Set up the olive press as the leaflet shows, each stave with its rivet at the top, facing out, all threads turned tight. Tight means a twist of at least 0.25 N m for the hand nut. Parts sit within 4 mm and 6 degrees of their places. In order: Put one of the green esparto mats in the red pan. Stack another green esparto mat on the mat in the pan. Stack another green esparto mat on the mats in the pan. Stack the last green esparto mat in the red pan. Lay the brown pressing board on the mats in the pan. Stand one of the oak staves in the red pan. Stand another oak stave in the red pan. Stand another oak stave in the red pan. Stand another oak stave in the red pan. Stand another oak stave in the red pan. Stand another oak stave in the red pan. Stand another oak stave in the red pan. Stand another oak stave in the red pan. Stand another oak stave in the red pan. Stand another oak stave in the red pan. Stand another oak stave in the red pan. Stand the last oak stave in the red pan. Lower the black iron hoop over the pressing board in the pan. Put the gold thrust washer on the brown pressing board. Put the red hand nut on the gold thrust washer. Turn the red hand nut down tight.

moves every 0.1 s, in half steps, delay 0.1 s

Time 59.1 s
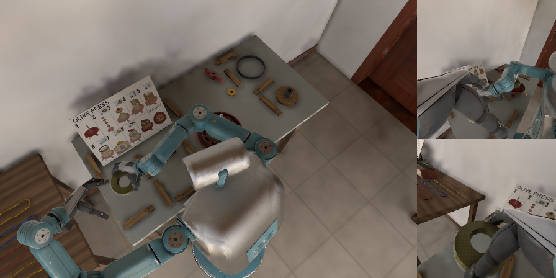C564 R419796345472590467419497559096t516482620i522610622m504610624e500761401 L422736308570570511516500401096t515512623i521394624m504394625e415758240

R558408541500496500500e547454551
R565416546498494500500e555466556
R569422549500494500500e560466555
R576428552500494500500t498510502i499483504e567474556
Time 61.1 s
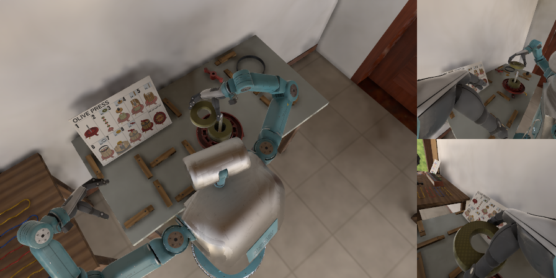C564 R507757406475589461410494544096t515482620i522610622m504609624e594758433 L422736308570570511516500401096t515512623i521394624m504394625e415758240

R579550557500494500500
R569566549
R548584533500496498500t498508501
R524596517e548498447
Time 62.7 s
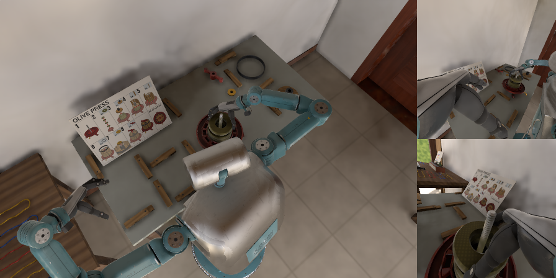C564 R525803419477588459408494540096t516481619i521609622m504608624e627760407 L422736308570571511516500401096t515512623i521394624m504394625e415758240

R498520502
R498524500
R498520500500500502500
R500512500t503507502i499487503m501494500
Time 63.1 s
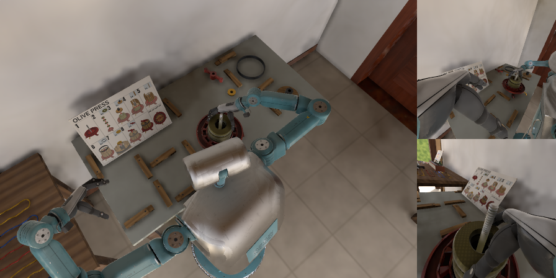C564 R525807419477588459408494540096t516481619i521609622m504608624e627760407 L422736308570571511516500401096t515512623i521394624m504394625e415758240

R500506500t499502501i500496502m500498501
Rt499500500i500501500m500501500
Rt498499499i500501499m500501499
Rt499498499i500500499m500501499
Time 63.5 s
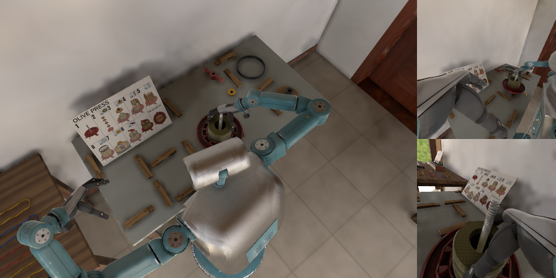C564 R525808419476588459409493540096t517479619i522611622m504610624e627760407 L422736308570571511516500401096t515512623i521394624m504394625e415758240

Rt499498499i500501499m500502499
Rt500496497i500505496m500507495
Rt501493494i500508494m501510492
Rt501495496i500507496m500507495
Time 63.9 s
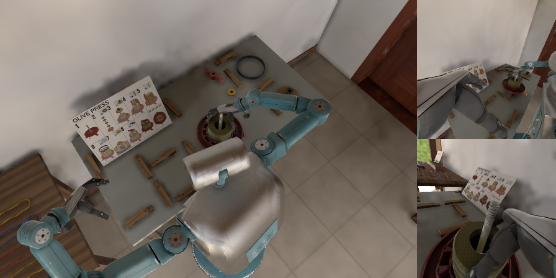C564 R525808419476588460409493540096t516475617i522614619m504615620e627760407 L422736308570571511516500401096t515512623i521394624m504394625e415758240

Rt499500499
hold
hold
hold
R503484505
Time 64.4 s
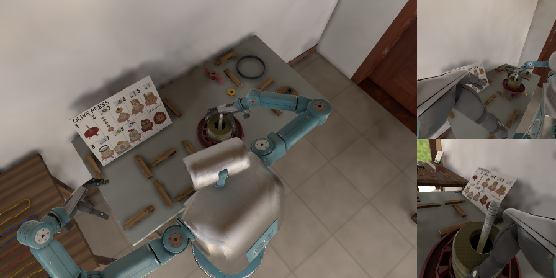C564 R525808419476588460409493540096t515474615i522620616m504620617e627760407 L422736308570571511516500401096t515512623i521394624m504394625e415758240

R506466511
R512444518
R515432523
R525430530
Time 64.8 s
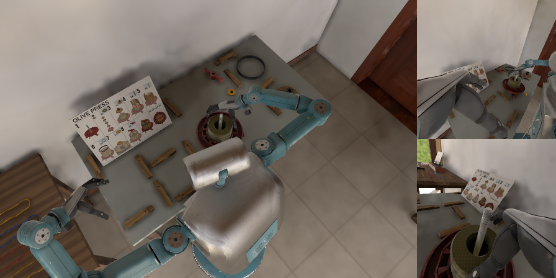C564 R526800422476588460409493540096t515474615i522620616m504620617e627760406 L422736308570571511516500401096t515512623i521394624m504394625e415758240

R538438535504500497500t500502502i500495503m500497502
R562458542507500494500t500508505i500489506m500492505e517506476
R582478550509500494500t500512507i500486508m500488508
R593492556511500494500i500488506m500488506
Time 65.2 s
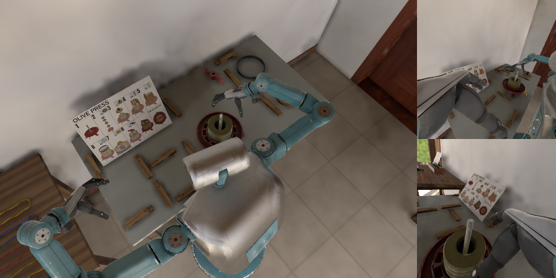C564 R537789430478590463409494540096t515478618i522613620m504615620e630760401 L422736308570570511516500401096t515512623i521394624m504394625e415758240

R598502557511502492500i499488504m500488504
R597508555511502492500t500505502i500490502m500488501
R595512556512500491500t500509503i500491501m500489501
R595516556512500491500t500511502i500489500m500488500
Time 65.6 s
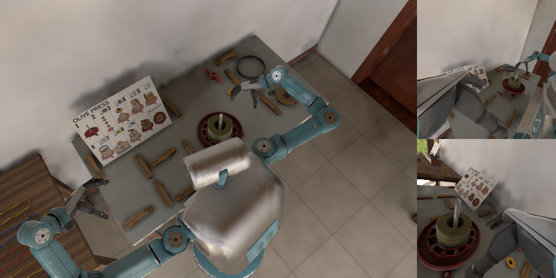C564 R557789442482594470409495540096t515488623i521598626m504599625e634760395 L422736308570570511516500401096t515512623i521394624m504394625e415758240

R595520556512500491500i500490500m500489500
R595522556512500491500t500507500i500496500m500495500
R595524556512500491500t500510500i500497500m500496500
R593528554512500491500t500503501i500498500m500499500
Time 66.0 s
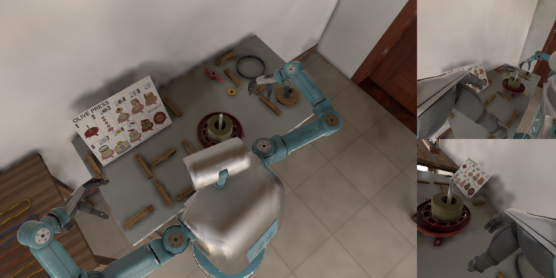C564 R575793453486597478408496540075t515498624i521588626m504588625e634760393 L422736308570571511516500401096t515512623i521394624m504394625e415758240

R593530554512502491500t500511501i500490500m500494500e496512511
R591534555512502491500t500503500i500499500m500499500
R591536553512500491500t500500499i500502500
R589540553512500491500t500499499
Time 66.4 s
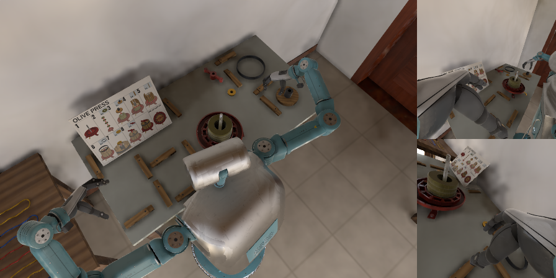C564 R595799465491599486409497540060t515508625i521582626m504584626e634762396 L422736308570571511516500401096t515512623i521394624m504394625e415758240

R589542553512500491500
R587548554512500491500t500502500
R582550548512500491500t500501500
R565546540511500492500
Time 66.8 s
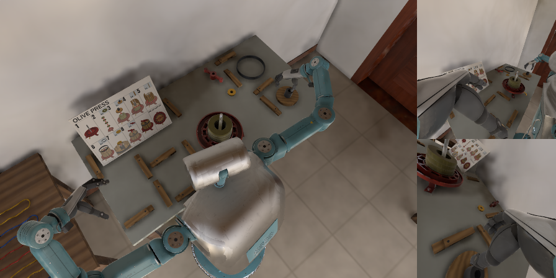C564 R614808476496600494408499540064t515507624i521586626m504586625e630763403 L422736308570571511516500401096t515512623i521394624m504394625e415758240

R547536529507502494500
R524520517
R507506507502500498500
hold
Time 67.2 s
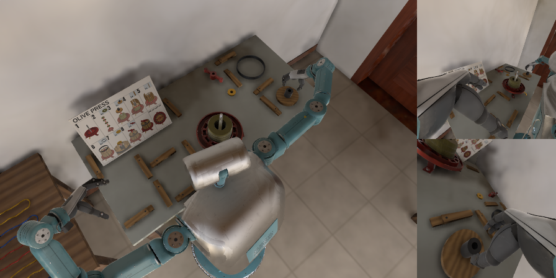C564 R625816482499600499409499540064t515507624i521586626m504586625e624765411 L422736308570571511516500401096t515512623i521394624m504394625e415758240

hold
hold
R500516500t500504500i500496500m500496500
R500532500t500506500i500497500m500498500
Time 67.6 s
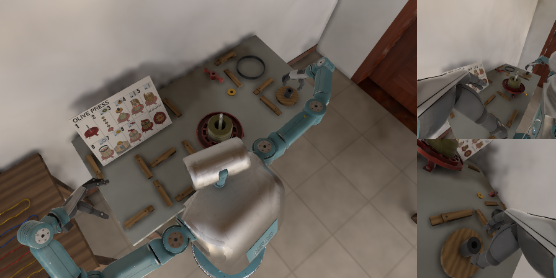C564 R625816483500600500408500540064t515507624i521586626m504586625e624765411 L422736308570571511516500401096t515512623i521394624m504394625e415758240

R498548500t500502500i500499500m500498500
R498554500t500503500i500498500m500498500
R500544500t500509499i500493499m500495499
R502526500t500502500i500499500m500499500
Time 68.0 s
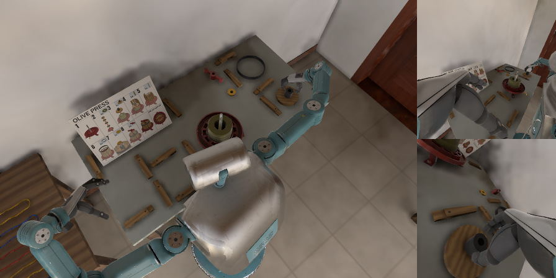C564 R625825483500600500408500540057t515511624i521583626m504583625e624767412 L422736308570571511516500401096t515512623i521394624m504394625e415758240

R500512500t500497500
R500504500
Rt500497500
Rt500503500i500497500m500497500
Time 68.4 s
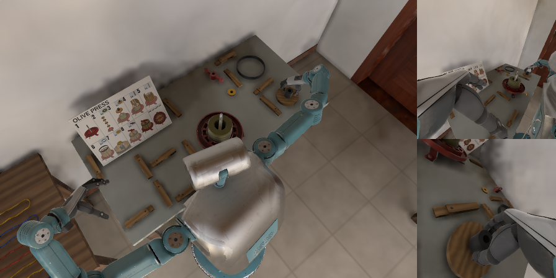C564 R625828483500600500408500540055t515512624i521582626m504582625e623768412 L422736308570571511516500401096t515512623i521394624m504394625e415758240

Rt500509500i500491500m500491500
Rt500512500i500488500m500488500
Rt500511500i500489500m500489500
Rt500505499i500496499m500498499
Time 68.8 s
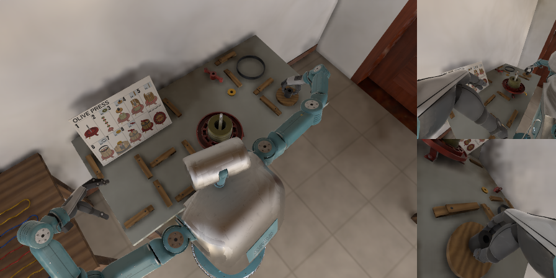C564 R625828483500600500408500540037t515520625i521572626m504571626e623768412 L422736308570571511516500401096t515512623i521394624m504394625e415758240

Rt501515496i499490497m500497498
Rt502525493i499484495m500494497
Rt502526492i499483495m500493497
Rt503528492i499481495m500490497
R500492500
R500482500
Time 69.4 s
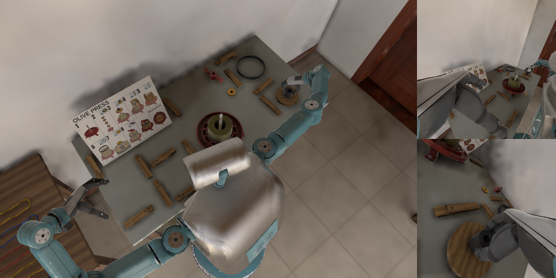C564 R625828482500600500408500540034t515522624i521572625m504571625e623768412 L422736308570571511516500401096t515512623i521394624m504394625e415758240

R500462500t503527492m501491498
R498444500t502525493i500482495m501492498
R498440500t502524493i500483496m501493498
R500452500t501523494i500484496
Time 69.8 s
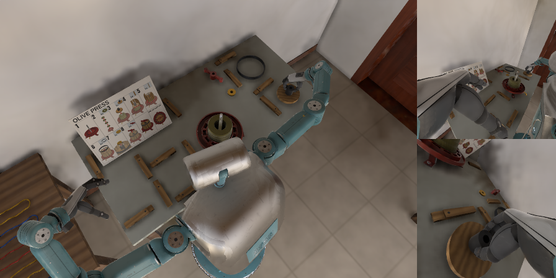C564 R625820483500600500408500540034t515522624i521572625m504571625e624766411 L422736308570571511516500401096t515512623i521394624m504394625e415758240

R500472500t501522494
Rt501521494i499485496
Rt501521495m500494498
R500498498t501520495
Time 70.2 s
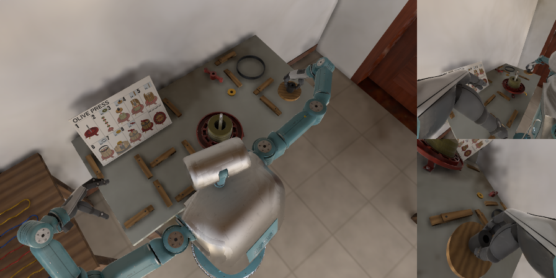C564 R625816483500600500408500540034t515522624i522572625m504571625e624765411 L422736308570571511516500401096t515512623i521394624m504394625e415758240

Ri499486497
hold
R493486497500498500500
R483468489500492500500
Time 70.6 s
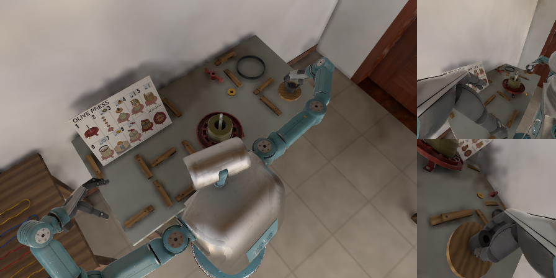C564 R624815482500600500408500540034t515522624i521572626m504571625e625765410 L422736308570571511516500401096t515512623i521394624m504394625e415758240

R469444478502486500500
R453422469502480500500
R441414461500476500500
R434416457498474500500
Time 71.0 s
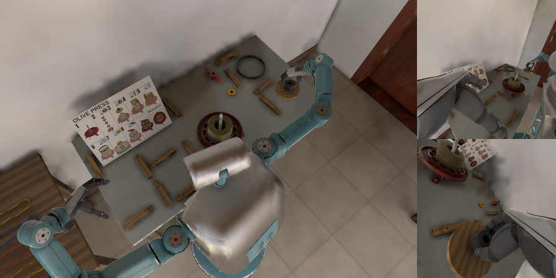C564 R617803478501600501404500529034t515522624i521572626m504571625e628763406 L422736308570571511516500401096t515512623i521394624m504394625e415758240

R429422455498474500500t502519495
R425426452500474500500
R422430449500476502500e504500497
R420434447498476502500
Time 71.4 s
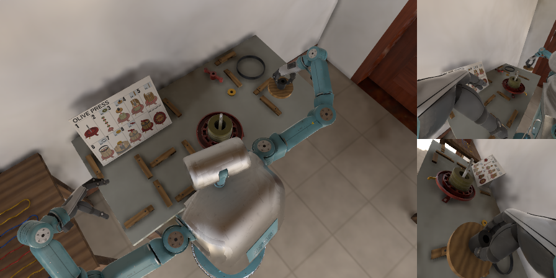C564 R602788468501600501401501511034t515522624i521572626m504571625e630761402 L422736308570571511516500401096t515512623i521394624m504394625e415758240

R416440448498474502500t501520495
R413444446498474500500
R411448445498474502500
R411452443498474502500
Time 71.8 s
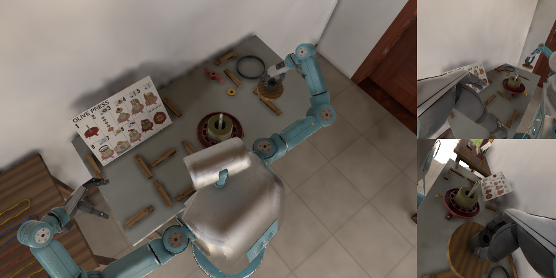C564 R582775455501600501400501491034t515522624i521572626m504571625e629761404 L422736308570571511516500401096t515512623i521394624m504394625e415758240

R409456443498474502500
R409460443498476502500
R408464441500476502500
R406468440500474500500
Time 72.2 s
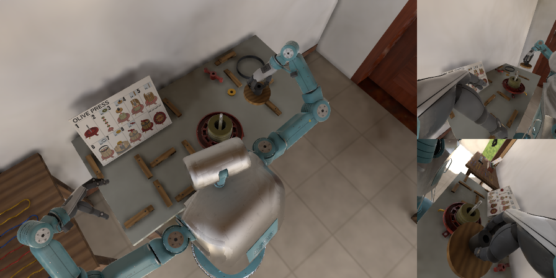C564 R563767443501600501404501473034t515522624i521572626m504571625e623761412 L422736308570571511516500401096t515512623i521394624m504394625e415758240

R406472440498474500500
R404478440498474502500
R406484440498476502500
R404488440498476502500
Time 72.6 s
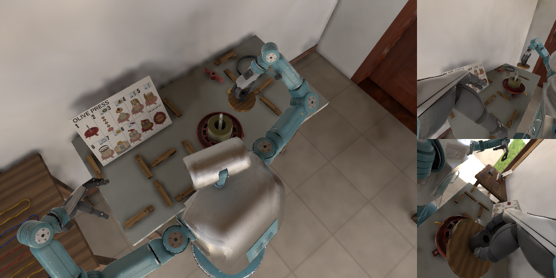C564 R546763432501600501410501457034t515522624i521572626m504571625e615761420 L422736308570571511516500401096t515512623i521394624m504394625e415758240

R409496443498476500500e430494547
R415508446500478500500
R439516460500482502500
R467520478
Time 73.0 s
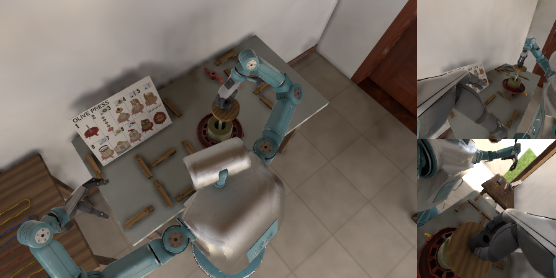C564 R526764419501600501419501442034t515522624i521572626m504571625e598761431 L422736308570571511516500401096t515512623i521394624m504394625e415758239

R489516494
hold
hold
hold
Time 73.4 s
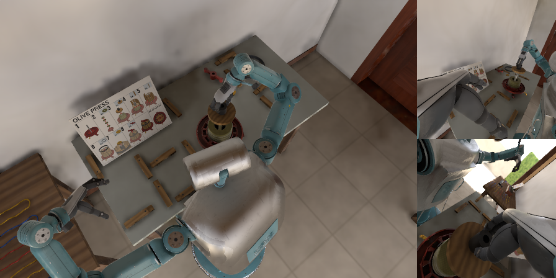C564 R525766418500600501419500441034t515522624i521572626m504571625e598761431 L422736308570571511516500401096t515512623i521394624m504394625e415758239

R502502500
R502506498498500500500
R502510498
R500512500
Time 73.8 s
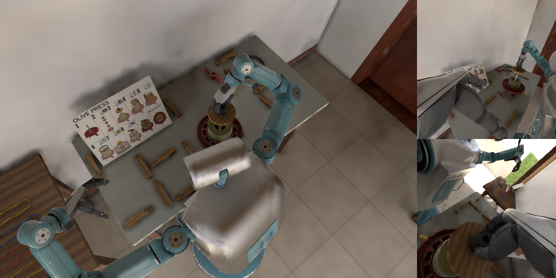C564 R525768418500600500419500441034t515522624i521572626m504571625e599762431 L422736308570571511516500401096t515512623i521394624m504394625e415758239

R500512500
R500510500
R500508500
R500506500
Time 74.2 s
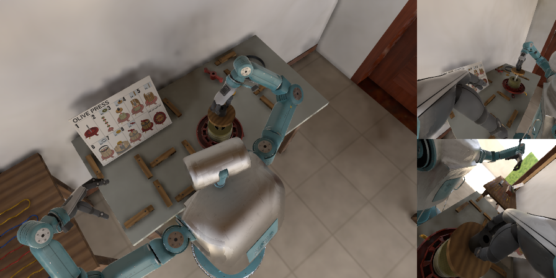C564 R525771418500600500419500441034t515522624i521572626m504571625e600763430 L422736308570571511516500401096t515512623i521394624m504394625e415758239

hold
hold
hold
R500508498
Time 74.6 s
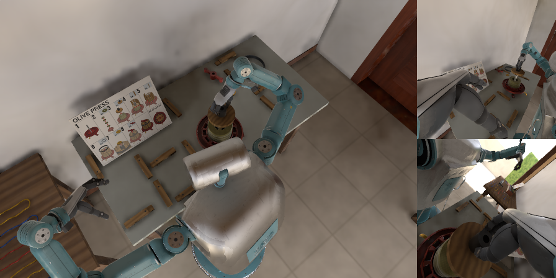C564 R525772418500600500419500441034t515522624i521572626m504571625e601763430 L422736308570571511516500401096t515512623i521394624m504394625e415758239

R500524498
R502540500
R500550500
R500556500
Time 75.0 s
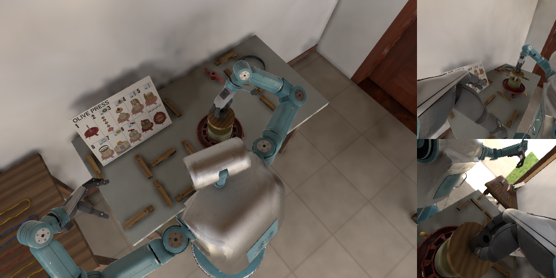C564 R525780418500600500419500441034t515522624i521572626m504571625e605764428 L422736308570571511516500401096t515512623i521394624m504394625e415758239

R500558500
R500552500500500502500
R502544498
R502528498
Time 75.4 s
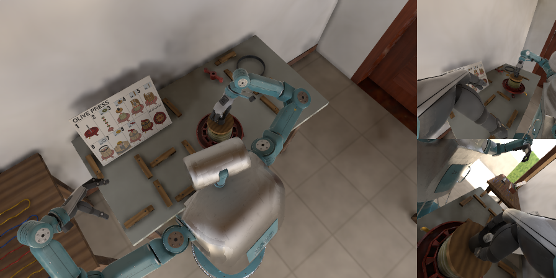C564 R525791418499600500419499441034t515522624i521572626m504571625e608765425 L422736308570571511516500401096t515512623i521394624m504394625e415758239

R500518500t501515497i499489498m501495499
Rt500505499i500496499m500498499
Rt500499500i500501500m500501500
Rt500499500i500501500
Rt500499500i500502500m500502500
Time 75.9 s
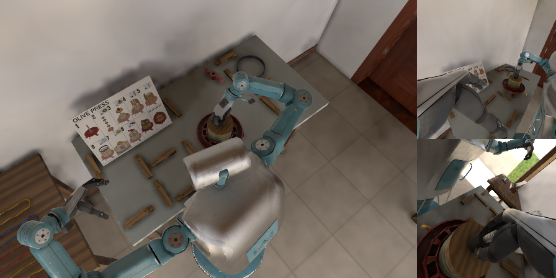C564 R525794418499600500419499441038t515520624i521573626m504572625e610765424 L422736308570571511516500401096t515512623i521394624m504394625e415758239

Rt500498500i500502500m500503500
Rt500495500i500506500m500506500
Rt500491500i500508500m500509500
Rt500493500
hold
